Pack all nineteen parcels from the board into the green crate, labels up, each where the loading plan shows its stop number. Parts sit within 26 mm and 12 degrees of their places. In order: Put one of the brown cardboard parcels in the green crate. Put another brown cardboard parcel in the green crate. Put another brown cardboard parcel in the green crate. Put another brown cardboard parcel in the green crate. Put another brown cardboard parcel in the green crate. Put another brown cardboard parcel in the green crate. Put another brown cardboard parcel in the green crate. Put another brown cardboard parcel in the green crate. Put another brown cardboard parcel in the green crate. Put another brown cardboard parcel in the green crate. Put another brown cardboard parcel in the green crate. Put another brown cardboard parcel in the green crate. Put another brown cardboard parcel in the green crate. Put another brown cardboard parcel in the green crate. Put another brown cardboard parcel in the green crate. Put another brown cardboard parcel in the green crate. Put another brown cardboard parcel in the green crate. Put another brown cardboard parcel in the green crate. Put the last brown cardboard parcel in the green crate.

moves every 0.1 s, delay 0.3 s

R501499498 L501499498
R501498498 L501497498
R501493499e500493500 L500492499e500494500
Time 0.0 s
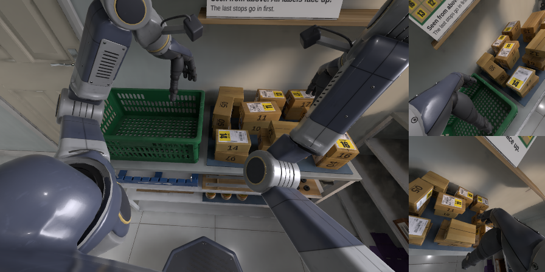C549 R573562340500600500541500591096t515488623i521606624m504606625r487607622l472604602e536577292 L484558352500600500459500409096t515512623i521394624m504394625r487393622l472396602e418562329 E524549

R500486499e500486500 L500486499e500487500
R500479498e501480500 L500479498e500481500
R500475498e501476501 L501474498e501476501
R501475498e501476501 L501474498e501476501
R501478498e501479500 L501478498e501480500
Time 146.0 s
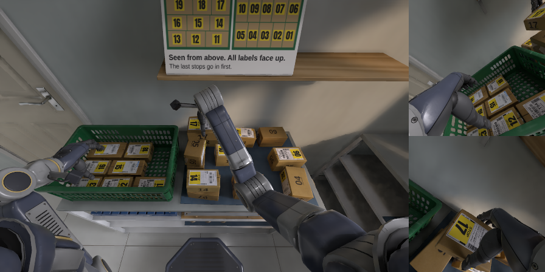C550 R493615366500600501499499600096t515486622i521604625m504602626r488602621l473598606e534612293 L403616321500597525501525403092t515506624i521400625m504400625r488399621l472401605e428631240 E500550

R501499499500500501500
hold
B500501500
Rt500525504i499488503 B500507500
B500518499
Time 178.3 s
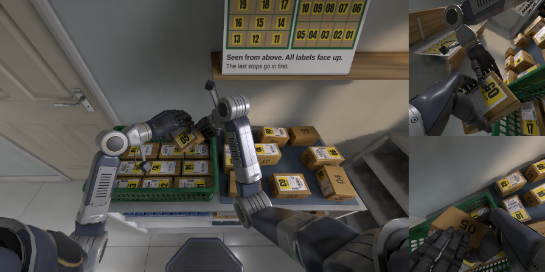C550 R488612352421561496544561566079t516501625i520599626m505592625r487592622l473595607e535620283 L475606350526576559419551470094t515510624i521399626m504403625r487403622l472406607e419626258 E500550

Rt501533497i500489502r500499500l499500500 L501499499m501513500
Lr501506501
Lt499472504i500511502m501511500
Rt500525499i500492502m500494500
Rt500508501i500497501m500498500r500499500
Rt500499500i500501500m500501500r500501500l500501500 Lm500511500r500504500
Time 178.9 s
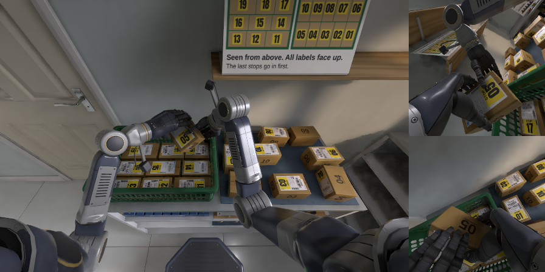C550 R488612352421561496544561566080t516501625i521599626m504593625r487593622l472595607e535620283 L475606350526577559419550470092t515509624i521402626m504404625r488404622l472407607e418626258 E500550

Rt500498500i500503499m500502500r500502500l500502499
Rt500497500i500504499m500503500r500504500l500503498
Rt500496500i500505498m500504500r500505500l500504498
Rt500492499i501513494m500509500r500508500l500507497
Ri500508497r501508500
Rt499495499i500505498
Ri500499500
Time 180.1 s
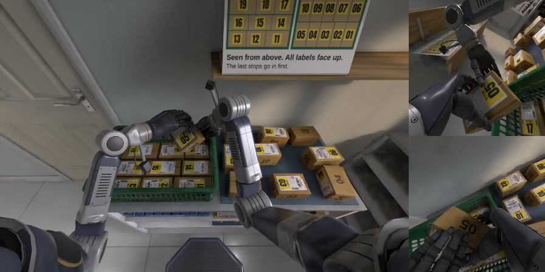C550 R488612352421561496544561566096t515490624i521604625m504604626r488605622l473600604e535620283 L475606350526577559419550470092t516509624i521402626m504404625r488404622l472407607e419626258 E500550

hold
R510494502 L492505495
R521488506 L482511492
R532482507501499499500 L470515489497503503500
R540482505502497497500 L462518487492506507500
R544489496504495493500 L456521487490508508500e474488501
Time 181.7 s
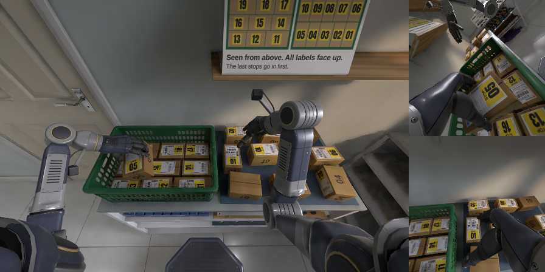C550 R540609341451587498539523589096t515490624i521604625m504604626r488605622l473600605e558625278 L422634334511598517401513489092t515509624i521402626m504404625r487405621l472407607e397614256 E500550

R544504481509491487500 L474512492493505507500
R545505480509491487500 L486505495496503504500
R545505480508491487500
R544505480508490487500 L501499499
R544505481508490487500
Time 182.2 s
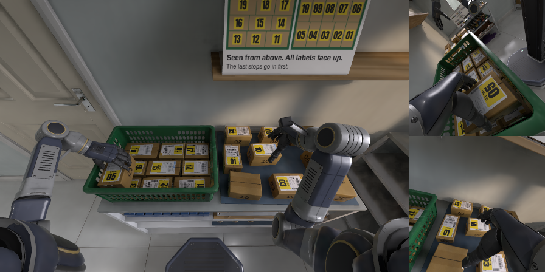C550 R565612332473596507526500597096t515490624i521604625m504604626r488605622l473600605e562629265 L404643329500600501400500501092t515509624i521402626m504404625r487405621l472407607e391607260 E500550

R544505481508491488500
R542505481508492488500
R536504483507493489500
R527503487505494492500
R515502493503497496500
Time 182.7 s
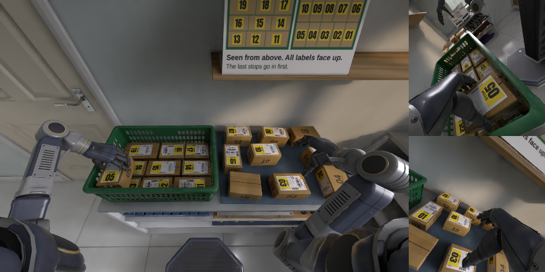C550 R589615322494598519507481598096t515490624i521604625m504604626r488605622l473600605e561631256 L404643329499600501400499501092t515509624i521402626m504404625r487405621l472407607e391607260 E500550

hold
hold
hold
hold
hold
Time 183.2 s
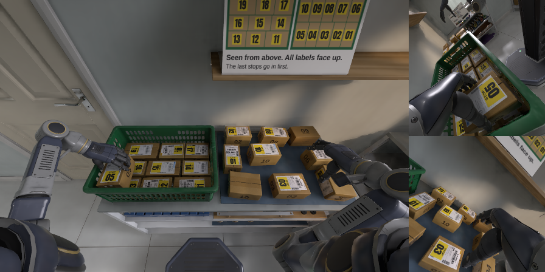C550 R597616319500597524500476597096t515490624i521604625m504604626r488605622l473600605e561632255 L404643329499600501400499501092t515509624i521402626m504404625r487405621l472407607e391607260 E500550

R500501499
hold
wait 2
L500507496501501498500e499500497
L499515494502503497500
L499516495
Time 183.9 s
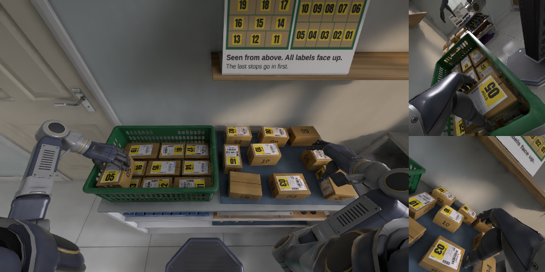C550 R596616319500597524500476597096t515490624i521604625m504604626r488605622l473600605e561632254 L404643329499600501400499501092t515509624i521402626m504404625r487405621l472407607e391607260 E500550

L501513497501501499500
hold
L501501499
hold
hold
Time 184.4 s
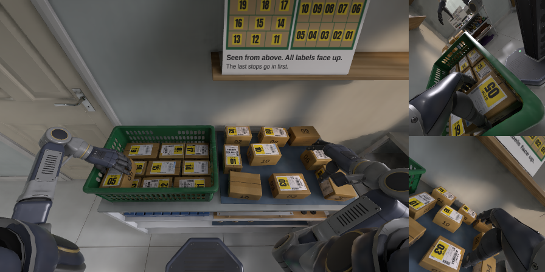C550 R596616319500597524500476597096t515490624i521604625m504604626r488605622l473600605e561632254 L404650328503600503400503504092t515510624i521402626m504404625r487404621l472407607e393608258 E500550

Lt499480503i500507501m500508500r500504501
Lt500494501i500502500m500503500r500501500
Lt500501500i500499500m500499500r500499500l500499500
Lt500502499i500498500m500498500r500498500
Lt500503499i500497499m500497500r500496500l500497499
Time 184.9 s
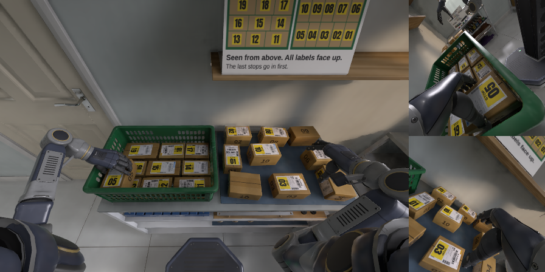C550 R596616319500597524500476597096t515490624i521604625m504604626r488605622l473600605e561632254 L404650328502600503400502504092t515510624i521402626m504403625r487404622l472407607e392608258 E500550

Lt500503499i500497499m500496500r500496500l500496498
Lr500497500
Lt500502499m500498500
Lr500499500
Li500501500
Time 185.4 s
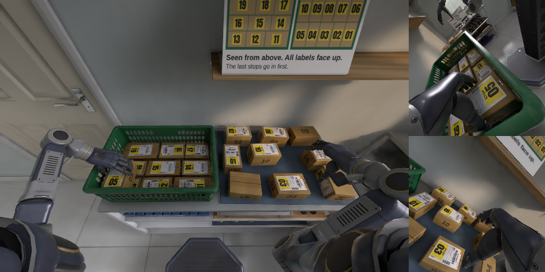C550 R596616319500597524500476597096t515490624i521604625m504604626r488605622l473600605e561632254 L404650328503600503400503504096t515513623i521397625m504399625r487399622l473404606e392608258 E500550

L500499499500500501500t500502499
L501499499499499505500t500503499
L503499498499499511500
L505499497500498514500
L505499496500498516500t500503499
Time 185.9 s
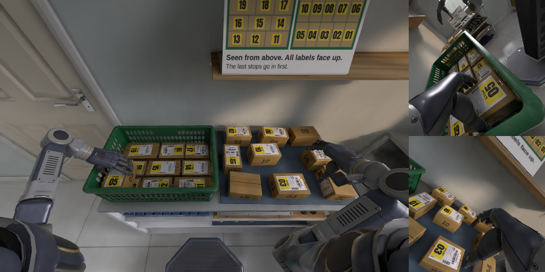C550 R596616319500597524500476597096t515490624i521604625m504604626r488605622l473600605e561632254 L404650328499600502400499503096t515513622i521398625m504398625r487399622l473404606e392608258 E500550

L505499496499498516500
L505499497499498516500t500499500i500499500m500498500r500498500l500497499
L505500498499498515500t500497501i500498500m500496500r500494500l499493496
L504500498500499513500i500498500l500493496
L503499498500499507500t500498501i500498500l499494497e497497501
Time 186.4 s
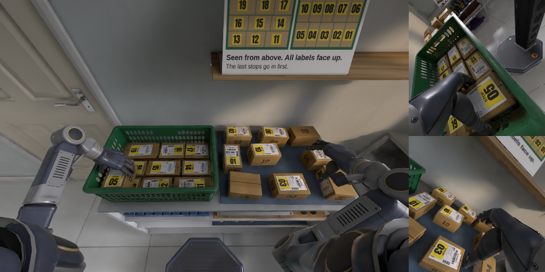C550 R596616319500597524500476597096t515490624i521604625m504604626r488605622l473600605e561632254 L405650326471596500404471500096t515516622i521397625m504397625r487398622l473403606e393609256 E500550

Ll500498499
L500499499500500500500l500499500
Lt500490502i500502501m500504500r500505500l500502501
L501500499t500489502i500510501m500511500r500511500l500508504
Lm500505500l500504502
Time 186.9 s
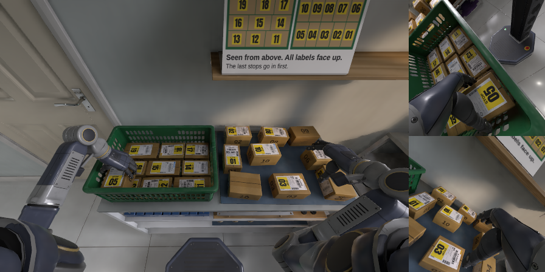C550 R596616319500597524500476597096t515490624i521604625m504604626r488605622l473600605e561632255 L406650326459591500409459499096t515513623i521395624m504394625r487393622l472395602e392608256 E500550

Li500505500m500505500l500503502
Lt500498500i500498500m500499500r500503500
Lt500494501i500500501m501500500
Lt500488501i500506501m500503500r501500500
L501499499m500504500
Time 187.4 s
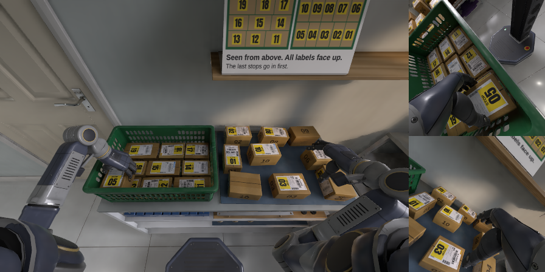C550 R596616319500597524500476597096t515490624i521604625m504604626r488605622l473600605e561632254 L406650326459591500409459499084t515501625i521402625m504402625r487404621l473404606e392609256 E500550

hold
L496500499t500501500i500501500m500501500
L491502499t500509499i500498500m500499500r499499500l500499500
L489502499t500513499i500496500m500498500l500498499
L489501499i500497499m500498500r500499500
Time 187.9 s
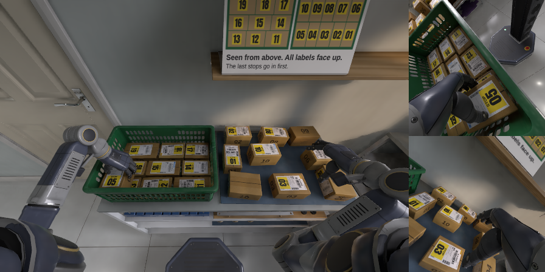C550 R596616319500597524500476597096t515490624i521604625m504604626r488605622l473600605e561632254 L406650326460591500409460499069t515490626i521407626m504405625r488404621l472404606e392609256 E500550

L493501499i500498499m500499500r500499500
hold
Li500501500
hold
R500500500t500502501i500498501m500498500r500498500l499502499 L500498499
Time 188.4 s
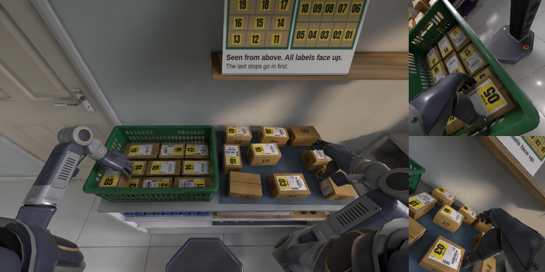C550 R596616319500597524500476597096t515490624i521604625m504604626r488605622l473600605e561632254 L401651326460592500409460499086t515503625i521402625m504402625r487402622l473404606e391608256 E500550

R496507508499499500500 L503488499
R492515518497499500500m500499500 L506478499i500502501
R488523529495499500500 L507474499501497499500i500501500
R486528537495499499500 L506476498502492497500
R484531540495499499500 L503481497504487496500
R483531541494499500500l500502499 L500487497506484495500i500499500
R484531541494498500500 L499489497506483494500
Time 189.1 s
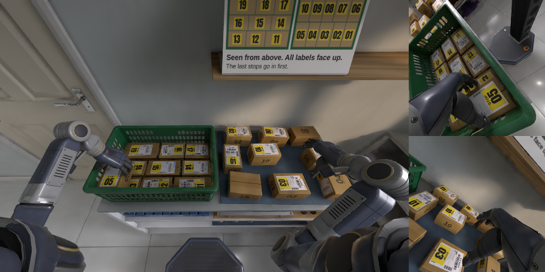C550 R592624329500598519499481598095t515492624i521602626m504602626r488603622l472600605e559632255 L404642326461592499408461495085t515503625i521404625m504403625r487402622l473403606e390607257 E500550

R484531541495498499500 L499489497506483494500
R484531541495499499500 L500489497506483494500
R485530539495499500500 L499489496506483494500e507508486
R487525533496499500500 L499489496506483494500e508508486
R490518524497500500500 L499490496506482494500e510510488
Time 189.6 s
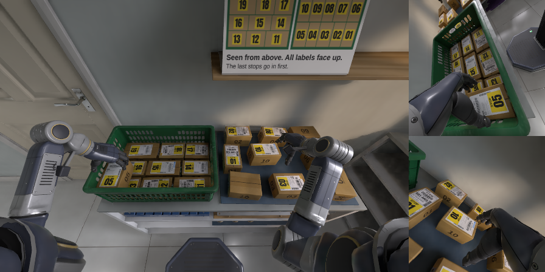C550 R583641351500600507496493600095t515492624i521602626m504602626r488603622l472602604e562630262 L404635324471596499411472464086t515503625i521402625m504403625r487402622l473403606e394611250 E500550

R495509512 L499490496506482494500
L500489496506483494500
R501499499 L500489496506483494500
L500490496506483494500
L499490496506483495500
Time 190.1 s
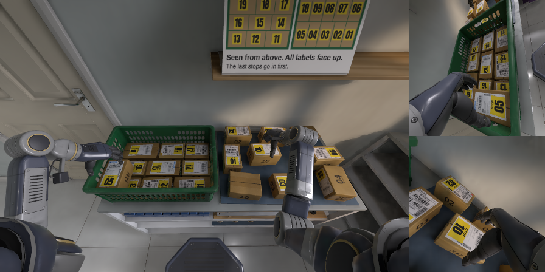C550 R578651364500600500495500600095t515492624i521602626m504602626r488603622l472602604e563628269 L404630323482598502426488434086t515503625i521402625m504403625r487402622l473403606e400617243 E500550

L500489496506483495500
L500489496506483494500
L500490496506483494500
L499490496506483494500
L500489496506483494500e524511501
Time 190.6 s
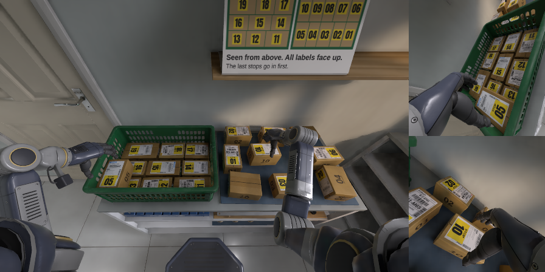C550 R578651364500600501495499600095t515492624i521602626m504602626r488603622l472602604e563628269 L404624322491599509451504413086t515503625i521402625m504403625r487402622l473403606e409623239 E500550

L500489496506483494500e528512505
L500490496506483494500e529511507
L500491496506484495500e524509504
L500492496505487496500e518506501
L500495497503492497500
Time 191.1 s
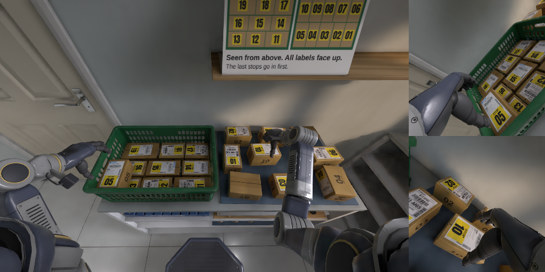C550 R578652364500600501495499600095t515492624i521602626m504602626r488603622l472602604e563628269 L404619321498598519482518403086t515503625i521402625m504403625r487402622l473403606e423629240 E500550

L500498498501497499500
hold
hold
R500509500
R500518501
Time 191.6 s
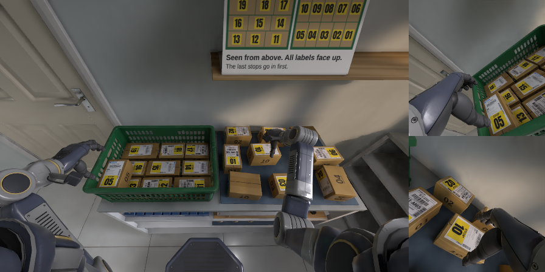C550 R578651364500600501495499600095t515492624i521602626m504602626r488603622l472602604e563628269 L404616320500597525500525403086t515503625i521402625m504403625r487402622l473403606e428631240 E500550

R500521500
R500518499
R500511499
hold
hold
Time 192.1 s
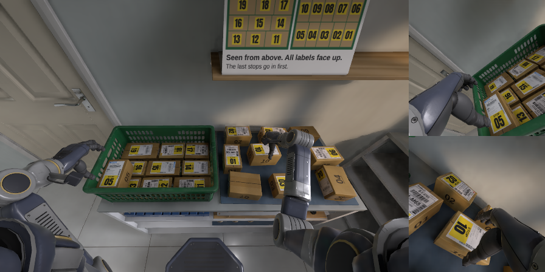C550 R578659365500600500495500600095t515492624i521602626m504602626r488603622l472602604e562629267 L404616320500597525499525403086t515503625i521402625m504403625r487402622l473403606e428631240 E500550

Rt500504500i500498500m500496500r500496500l500497502
Rt500505500i500497500l500496502
Rt500505500i500496500m500496500r500496500
Rt500505500i500496500m500495500r500496500l500498501
Rt500505500i500496500r500495500
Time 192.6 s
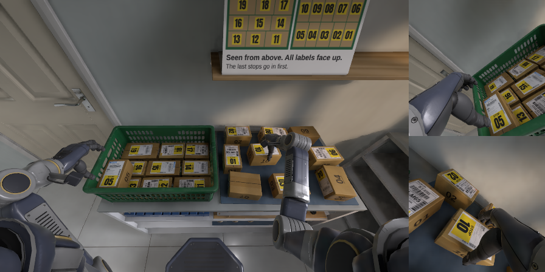C550 R578661365500600501495499600089t515495624i521599626m504599625r488600622l472599605e562629267 L404616320500597525499525403086t515503625i521402625m504403625r487402622l473403606e428631240 E500550

Rt499500500i500497500m500495500r500495500l500498501
Rt500505501i500499500m500499500r500496500l500496502
Rt500516501i499495501m500497500r500499500
Rt501528500i499490501m500495500r500498500
Rt501530499i499487501m500493500r500497500
Ri500486501m500492500l500499500
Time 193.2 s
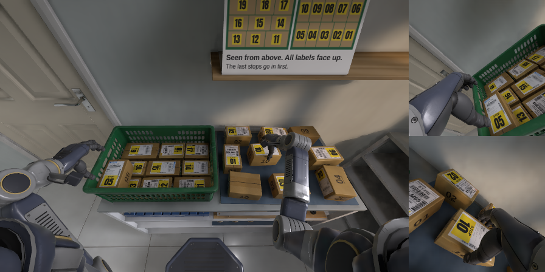C550 R578661365500600500495500600083t515498624i521595626m504595625r488594622l472595607e562629267 L404616320500597525499525403086t515503625i521402625m504403625r487402622l473403606e428631240 E500550

Rm500491500r500495501
Rt500527499i500486501l500499500
hold
hold
R500488499r500497500
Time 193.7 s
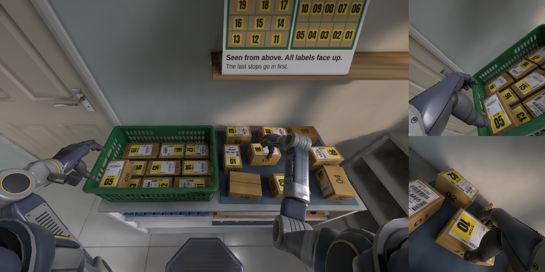C550 R578661365500600500495500600079t516501625i521595626m504595625r487595622l473592608e562629267 L404616320500597525499525403086t515503625i521402625m504403625r487402622l473403606e428631240 E500550

R500475499
R500461499501499500500
R498452498500498500500
R490449498500495500500
R481452498500491500500
R472459497500487500500e508491518
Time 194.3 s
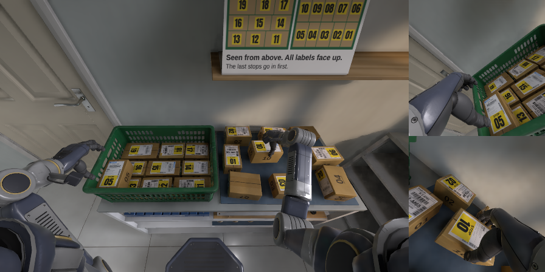C550 R578649365500600501494499600079t516501625i521595626m504595625r487595622l473592608e564627271 L404616320500597525499525403086t515503625i521402625m504403625r487402622l473403606e428631240 E500550

R466466496500484500500t499527499r501496500
R463473495499482500500
R462477495499482500500
R463480496500482500500
R464481496500482501500
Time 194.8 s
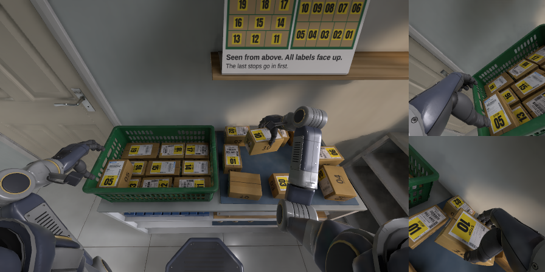C550 R564627363500600501473499596079t515501625i521595626m504595625r488595621l473592608e566622280 L404616320500597525499525403086t515503625i521402625m504403625r487402622l473403606e428631240 E500550

R463481495500482501500
R463481495500482500500
R463480495500482500500
R464480496500483500500
R464481496500483500500
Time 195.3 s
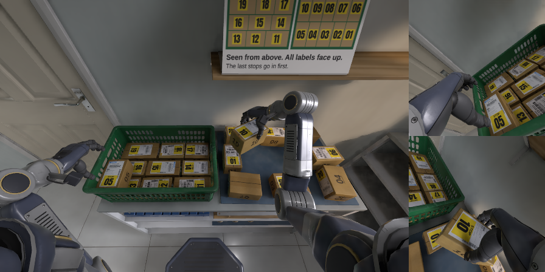C550 R544616361500600500442500581079t515501625i521595626m504595625r488595621l473592608e565618288 L404616320500597525499525403086t515503625i521402625m504403625r487402622l473403606e428631240 E500550

R464482495500482500500
R464485495500482501500
R465490495500483501500
R473500496500487500500
R483509498500492500500
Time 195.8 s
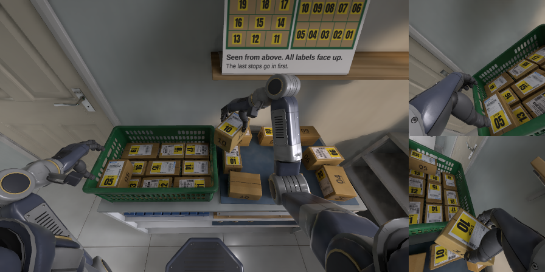C550 R524607359501600500418500557079t515501625i521595626m504595625r488595621l473592608e560610297 L404616320500597525499525403086t515503625i521402625m504403625r487402622l473403606e428631240 E500550

R492508498500496501500
R498503498
hold
hold
hold
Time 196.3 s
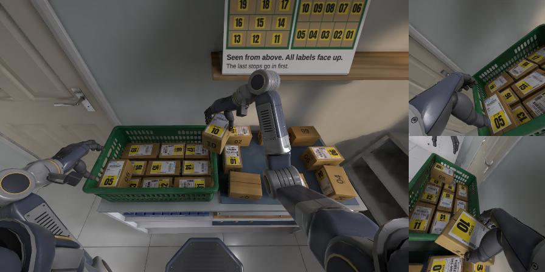C550 R513609358500600500409500542079t515501625i521595626m504595625r488595621l473592608e558610298 L404616320500597525499525403086t515503625i521402625m504403625r487402622l473403606e428631240 E500550

hold
B500502504
B501509515
Rt498527499i500486501r500495501 B503518530
B504526544
B504533556
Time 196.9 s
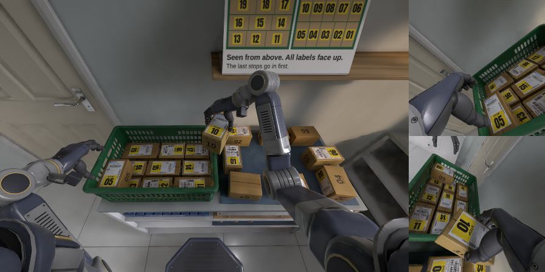C550 R513609358500600500409500542079t515501625i521595626m504595625r488595621l473592608e555610299 L404616320500597525499525403086t515503625i521402625m504403625r487402622l473403606e426631239 E500550

B504539565
B504542569
B504542570
Rt501527499r500496500 B504540568
B504536561
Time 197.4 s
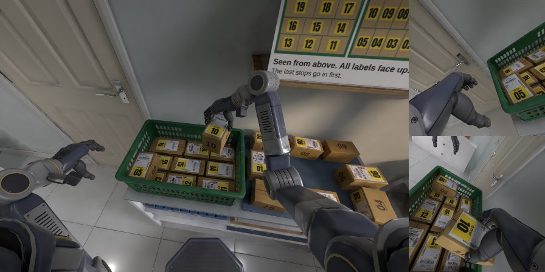C550 R513609358500600500409500542079t514501625i521595626m504595625r488596622l473592608e553610300 L404616319500597524499524403086t515503625i521402625m504403625r487402622l473403606e425631238 E500550

B504530551
B503522538
B502513523
hold
hold
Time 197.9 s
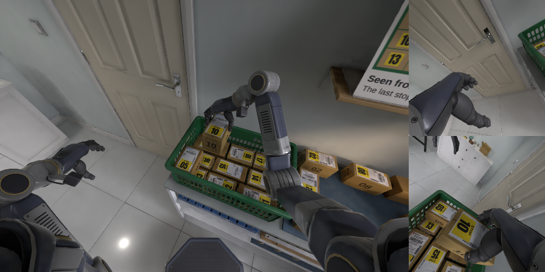C550 R514609358500600500409500542079t514501625i521595626m504595625r487596621l473592608e557610299 L404616319500597525500525403086t515503625i521402625m504403625r487402622l473403606e428631239 E500550

hold
hold
hold
hold
hold
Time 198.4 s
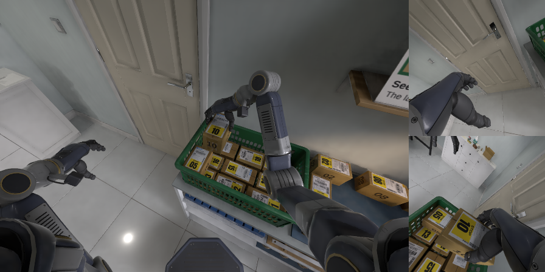C550 R513609358500600500409500542079t514501625i521595626m504595625r487596621l473592608e557610298 L404615320500597525499525403086t515503625i521402625m504403625r487402622l473403606e427631240 E500550

hold
hold
hold
R500506508
R499515518
